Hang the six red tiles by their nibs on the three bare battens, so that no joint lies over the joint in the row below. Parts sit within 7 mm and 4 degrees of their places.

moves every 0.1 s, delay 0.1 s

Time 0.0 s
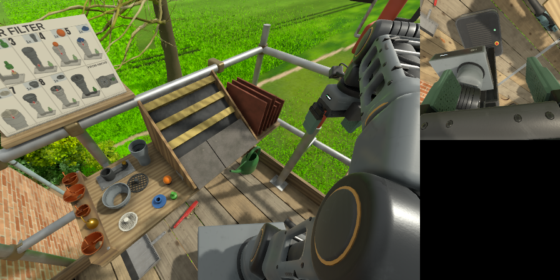C548 R575574328501600501600499505094e533535254 E497548

hold
B500500498
B498500494
B496500487
B494500479
B493500472
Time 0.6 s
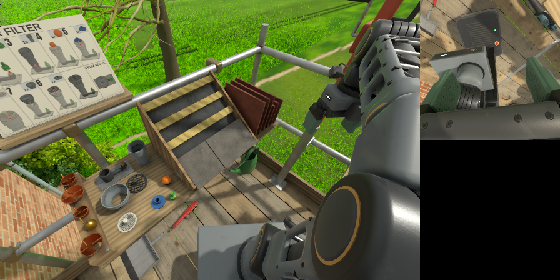C548 R575574328501600501600499505094e533535254 E497548

B491500466
B490500460
R501500499 B488501454
B486501449
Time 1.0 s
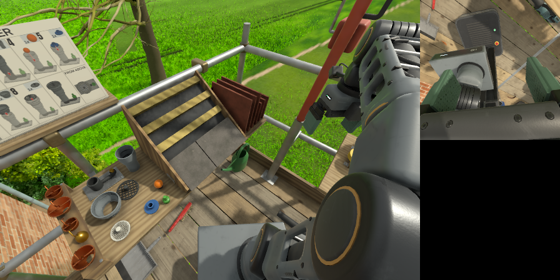C548 R575574328501600501600499505094e533535254 E497548

B485501445
B484501440
B482501434
B481501430
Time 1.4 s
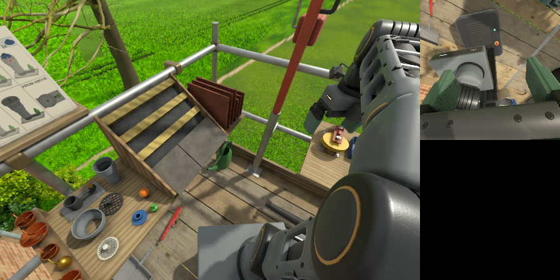C548 R575574328501600501600499505094e533535254 E497548

B480501427
B479502423
B478502419
B478502417
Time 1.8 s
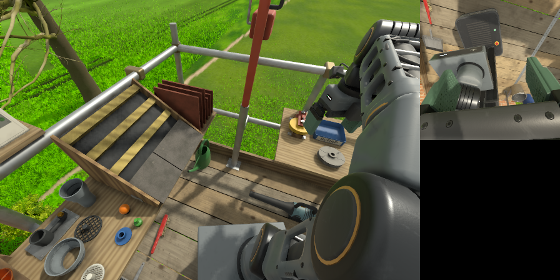C548 R575574328501600501600499505094e534535253 E497548

B478502418
B477502416
B477502415
B477502414
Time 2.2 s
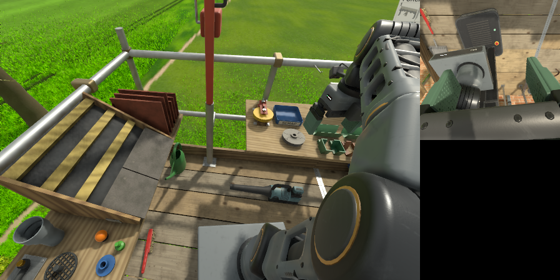C548 R575574328500600501600499505094e534535253 E497548

B477502414
B477502415
B477502417
B477502418
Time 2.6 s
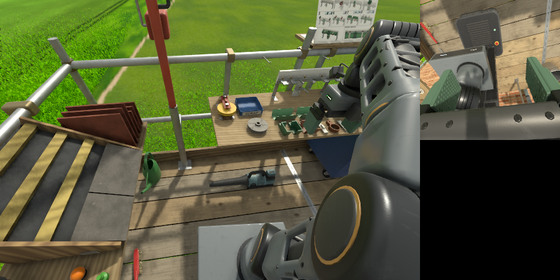C548 R575574328500600501600500505094e533535254 E497548

B478502420
B480502424
B481502427
B481502431
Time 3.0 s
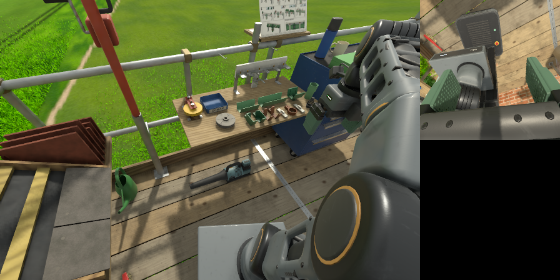C548 R575574328500600501600500505094e534535253 E497548

B482502435
B483502440
B485502444
B487502450
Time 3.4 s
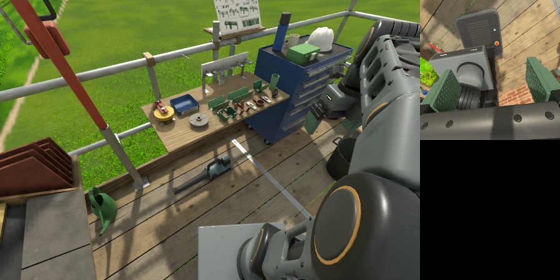C548 R575574328500600501600499505094e533535254 E497548

B488501455
B489501461
B491501466
B493501472
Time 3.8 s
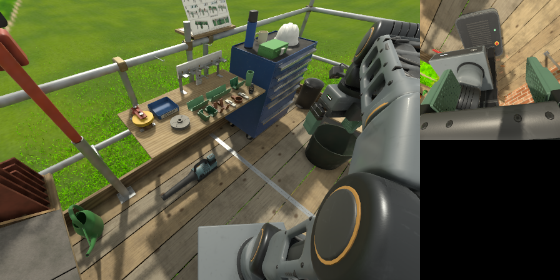C548 R575574328500600501600499505094e533535254 E497548

B495501478
B496501485
R499500501 B498501491
hold
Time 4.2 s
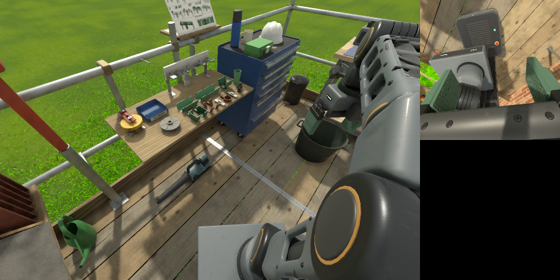C548 R575574328500600501600499505094e533535254 E497548

hold
hold
hold
B502500502
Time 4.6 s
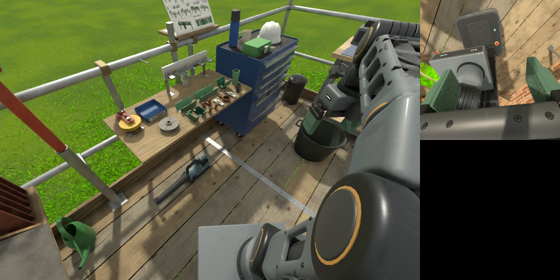C548 R575574328501600501600499505094e533535254 E497548

B507500508
B514500517
B522500526
B529501532
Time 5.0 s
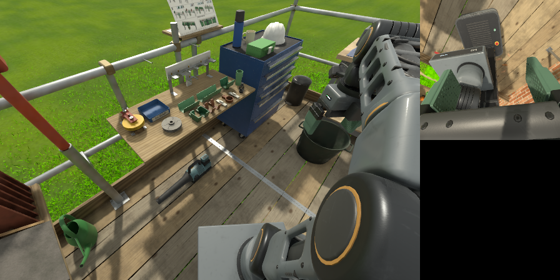C548 R575574328500600501600499505094e533535255 E497548

R499500501 B535501539
B542501546
B548502554
B553502563
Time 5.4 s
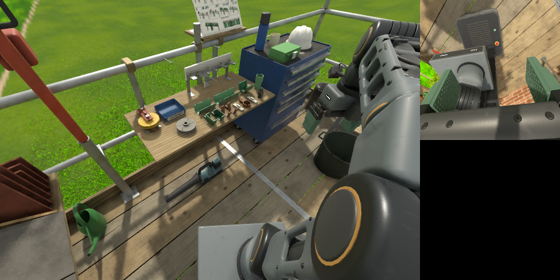C548 R574574328501600501600499505094e533535254 E497548

B557503569
B560504574
R499500501 B564504580
B565505580
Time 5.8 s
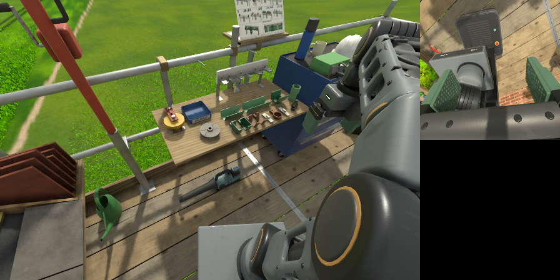C548 R574574328500600501600500505094e533535254 E497548

B567505582
B567505582
B566505580
B564505580
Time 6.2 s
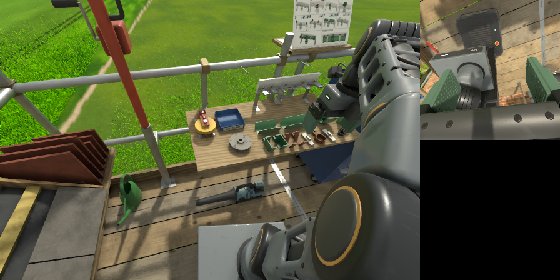C548 R574574328500600501600499505094e533535254 E497548

B562505577
B560505572
R500500500 B556504567
B551503560
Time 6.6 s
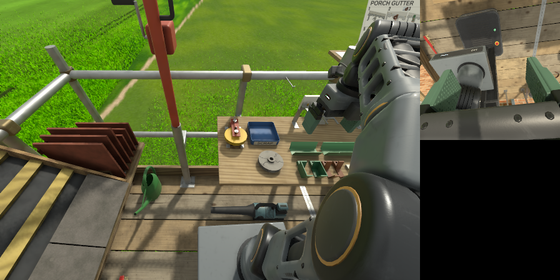C548 R574574328500600501600499505094e533535254 E497548

B545503554
B539502547
R500500499 B533502538
B527501528
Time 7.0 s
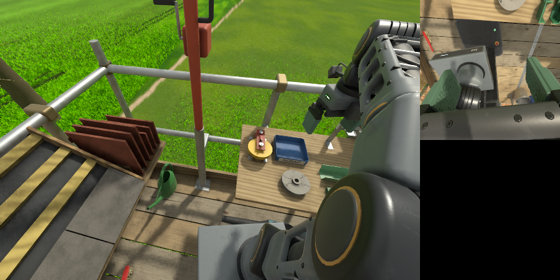C548 R574574328501600501600499505094e534535254 E497548

B519501520
R501500499 B511501510
hold
hold
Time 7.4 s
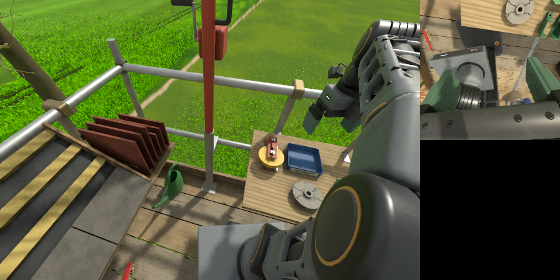C548 R574574328501600501600499505094e534535254 E497548

hold
hold
B500500500
E509499
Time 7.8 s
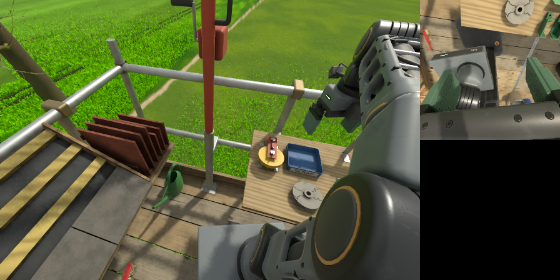C548 R575574328501600501600499505094e534535254 E497548

E533496
E566492
E600487
E625484
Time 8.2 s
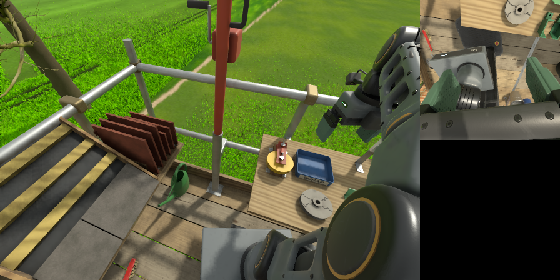C548 R585574319501600501600499494094e536535250 E503548

E636483
E633484
E615486
E584490
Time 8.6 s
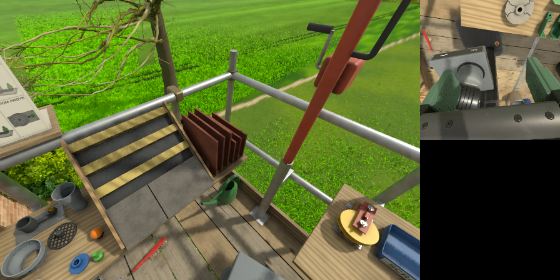C544 R616576268501600500586499449094e541536229 E531544

hold
hold
hold
hold
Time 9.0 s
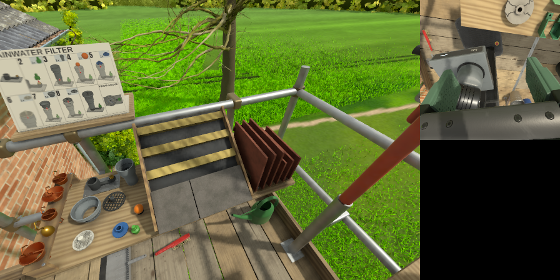C542 R623576225501600500563499423094e539537214 E551542

hold
hold
hold
R505503502500500499460
R510506505499499497460
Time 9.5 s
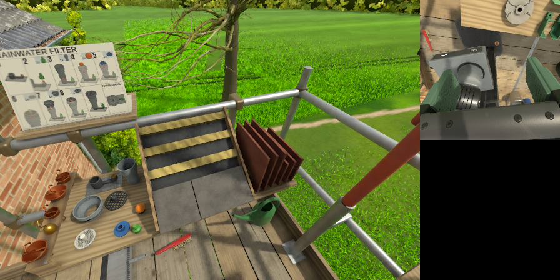C542 R623577223501600500562499422094e538537213 E551542

R519512510498498494460
R528517515498498491500
R535522521498497488500
R539524526499495486460
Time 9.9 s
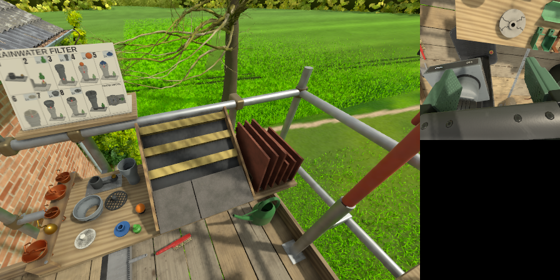C542 R632582228511599498564491424086e542537213 E552542

R538525531499494485460
R536525535500494485460
R533524539502493485466
R530523542503492485500
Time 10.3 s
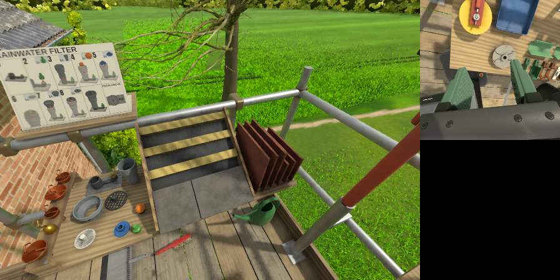C542 R648593242531595498567477429050e551537215 E552542

R525522545504491485500
R521522547504490486500
R516521549505489487500
R513520551507489488500
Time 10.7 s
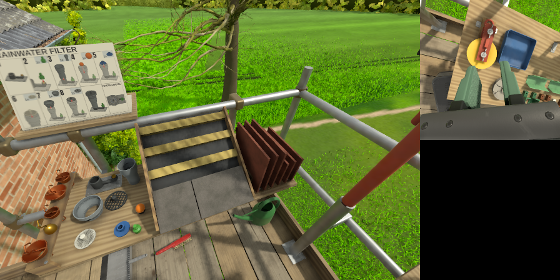C542 R658602261550586508570466437030e559538220 E552542

R507519552508489488500
R502519553508488489500
R497518553509487490500
R493518553510487492500
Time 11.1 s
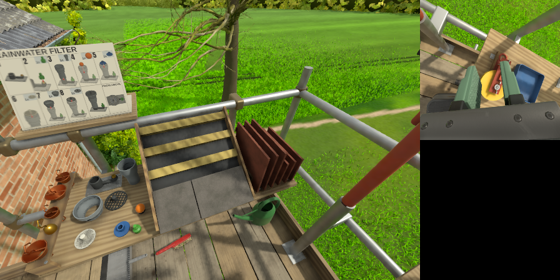C542 R660611283560576527574461445030e565539226 E552542

R488518553510487493500
R483517552510486493500
R478516550511486494500
R474515549511486496500
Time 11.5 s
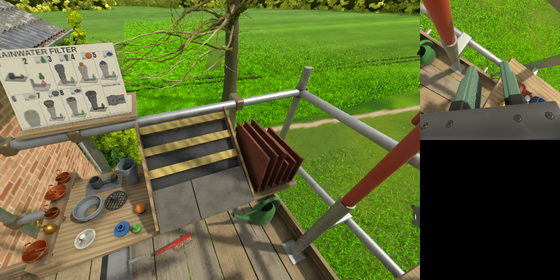C542 R655618305560564548580460455030e569542233 E552542

R470516547511486497500
R466516545512485498500
R463515542512485499500
R460514540512485500500
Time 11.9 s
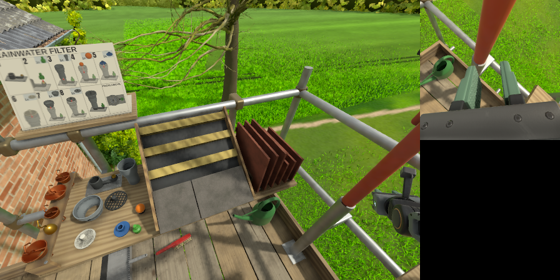C542 R642624325550552570587463466030e572545240 E552542

R457513536512485501500
R454513533511484502500
R453512530511485503500
R451511527511485504500
